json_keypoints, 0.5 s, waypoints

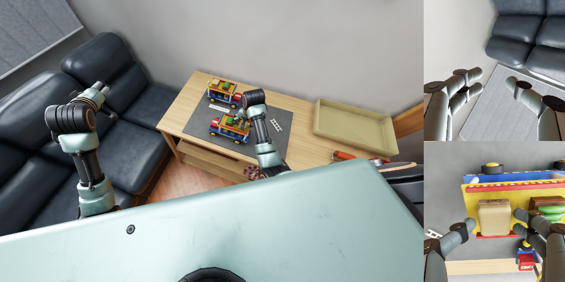R 510 -276 918, 15 -9 -98, 55 83 1, 49, tips 0 -34 145, 12 33 147, -12 33 146. L 592 312 1183, 89 17 -43, -37 82 -44, 31, tips 0 24 145, 12 -24 147, -12 -23 146. Base. Camera 116 -13 1563, 45 -10 -89, -21 -98 0
{"right": {"points": [491.5, -264.5, 1036.1, 490.8, -304.4, 917.7, 529.2, -246.6, 918.3], "thumb": [0.0, -33.6, 145.3], "index": [11.5, 32.9, 146.6], "middle": [-11.5, 32.9, 146.4]}, "left": {"points": [485.6, 292.2, 1234.1, 582.9, 333.0, 1171.5, 601.5, 291.6, 1193.9], "thumb": [0.0, 24.1, 145.5], "index": [11.5, -23.8, 146.9], "middle": [-11.5, -23.3, 146.4]}, "base": [0.0, 0.0, 0.000]}

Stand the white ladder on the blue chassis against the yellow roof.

{"right": {"points": [490.7, -263.5, 1076.9, 490.6, -304.7, 958.9, 529.2, -246.6, 959.2], "thumb": [0.0, -33.8, 145.6]}, "left": {"points": [485.7, 292.5, 1234.6, 583.0, 332.4, 1171.5, 601.4, 291.2, 1194.0], "thumb": [0.0, 24.5, 145.7], "index": [11.5, -23.4, 146.8], "middle": [-11.5, -23.0, 146.3]}, "base": [0.3, 0.4, 0.000]}
